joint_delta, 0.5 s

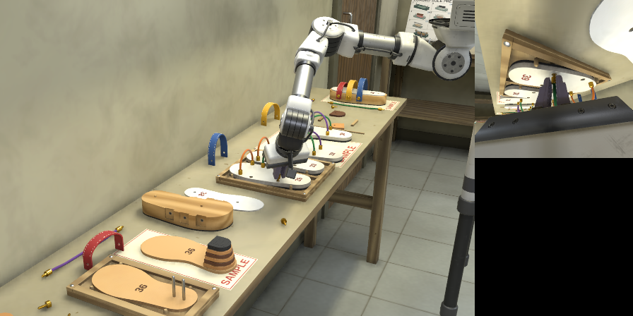R joints -21 103 -118 89 -89 95 -27, 594 379 57, 34 -45 -82, 74 67 -6, 10. Torso joints 676. Base. Camera 74 1677 659, 42 -83 -37, -89 -45 0

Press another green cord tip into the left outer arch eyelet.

R498491495496494493501490 B500500500
